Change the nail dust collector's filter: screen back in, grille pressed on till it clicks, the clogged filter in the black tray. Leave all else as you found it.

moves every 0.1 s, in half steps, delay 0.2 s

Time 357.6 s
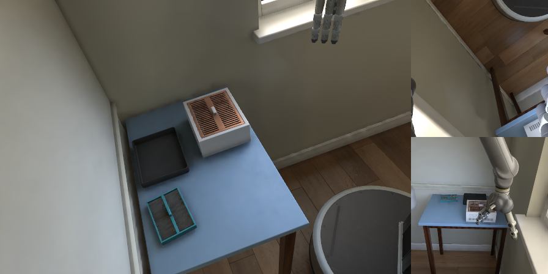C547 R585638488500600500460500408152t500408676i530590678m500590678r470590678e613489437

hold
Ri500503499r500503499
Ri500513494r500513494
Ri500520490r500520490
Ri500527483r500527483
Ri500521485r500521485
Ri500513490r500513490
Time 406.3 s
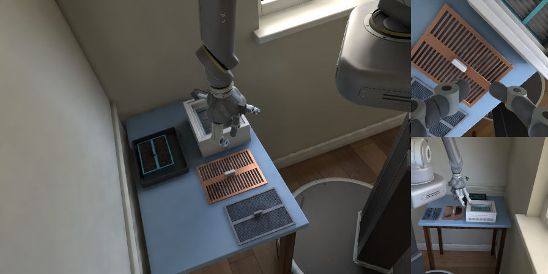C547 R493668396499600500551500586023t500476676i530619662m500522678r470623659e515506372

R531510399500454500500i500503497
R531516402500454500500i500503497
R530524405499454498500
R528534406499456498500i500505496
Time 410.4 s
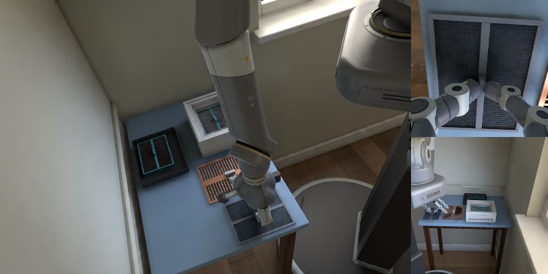C547 R507696351500600500469500595002t500488675i530621660m500514678r470617664e504529364

Ri500492505r500499500
Ri500492505
Ri500492505
Ri500505497r500503498
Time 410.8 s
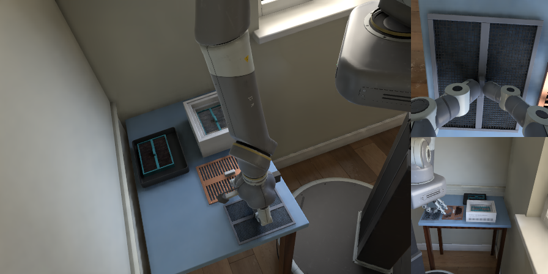C547 R507696351500600500469500595002t500489675i530611668m500514678r470606672e504529364

Ri500506496r500503498
Ri500506496
Ri500506496r500503498
Ri500506496
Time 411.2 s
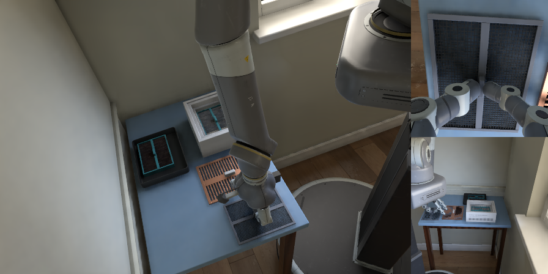C547 R507696351500600500469500595002t500489675i530610668m500514678r470602674e504529364

Ri500506496r500503498
Ri500506495
Ri500506495r500503498
hold
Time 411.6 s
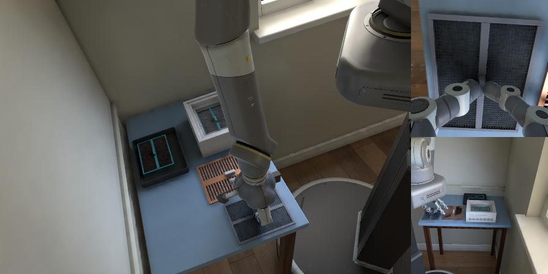C547 R507696351500600500469500595002t500489675i530617663m500514678r470601675e504529364

hold
R498482501500504500500
R498460504500510500500
R498438511500520500500
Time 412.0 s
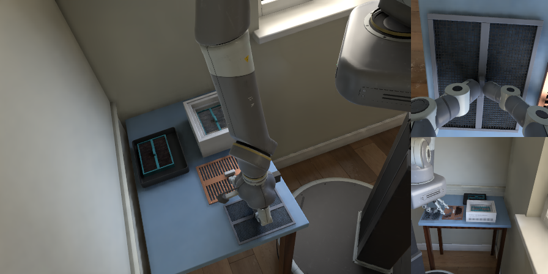C547 R507696351500600500469500595002t500489675i530623659m500514678r470600675e504529364

R495426525498530501500
R486424548498538501500
R479430569500542500500
R474444583500544500500
